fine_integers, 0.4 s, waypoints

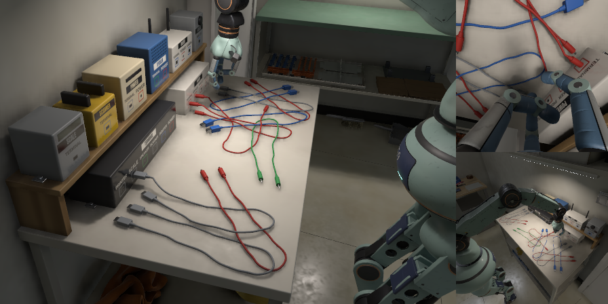R 609 -198 83, 7 0 -100, 100 0 7, 36, tips 0 28 103, 21 12 147, -22 12 146. Base. Camera 324 915 565, 19 -82 -54, -97 -25 4
60938,-19769,8285,21820,21880,740,3584,0,2834,10253,2104,1201,14710,-2195,1238,14644,0,0,0

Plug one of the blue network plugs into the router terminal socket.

61051,-14918,8045,16672,26095,3125,3566,0,2794,10214,2086,1204,14714,-2183,1234,14661,16,-2,2
